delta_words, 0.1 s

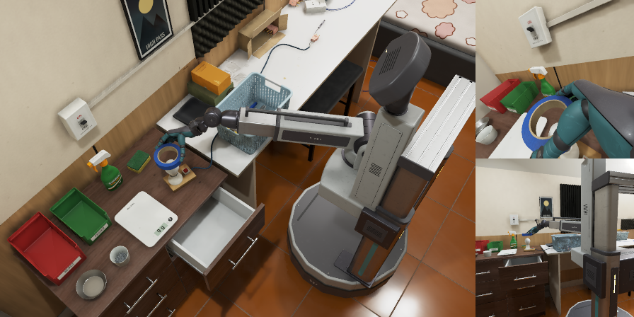R -341 1380 988, -42 56 -71, -85 4 53, 93, tips 15 -16 120, 21 104 119, 4 103 123, -12 100 119, -28 96 101. Camera 2332, -4 82 57, 100 5 0

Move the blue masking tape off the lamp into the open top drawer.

R right 2 near 3 tipaway 0 close 4t498513501i498484504m500489501r501495501l500501500
